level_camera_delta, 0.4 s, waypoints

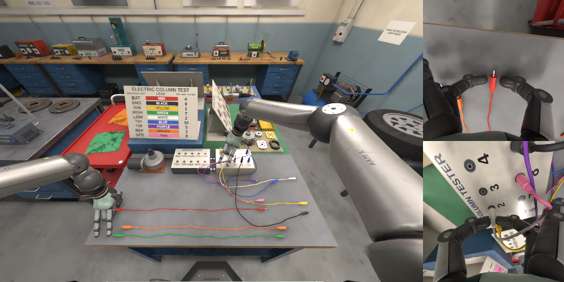R 88 600 534, -27 96 2, -27 -5 -96, 6, tips 0 -13 129, 23 97 134, 0 10 130, -23 103 129. L -437 685 244, 1 100 -10, -1 10 100, 18, tips 0 19 129, 23 -103 129, 0 -17 130, -23 -100 131. Base. Head 0 44. Camera 687, 0 70 72, 100 0 0

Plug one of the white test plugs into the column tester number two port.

R500505499500500500494t500517488i500502498m500473479r500500500 L500501500500500500501t500501501i500501501m500499500r500497497 B500500500 E499500
